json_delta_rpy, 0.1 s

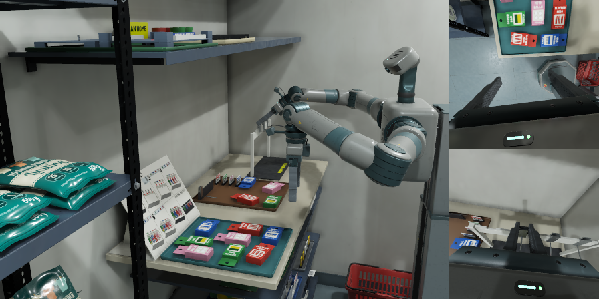R 728 -554 280, 77 -6 -64, -8 -100 0, 24. L 443 459 268, 0 0 -100, 0 -100 0, 128. Base. Camera 333 1854 788, 23 -94 -26, -97 -24 -2

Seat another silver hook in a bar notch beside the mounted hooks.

{"right": {"position": {"x": 0.2, "y": -0.4, "z": -2.4}, "grip": 0.15}}
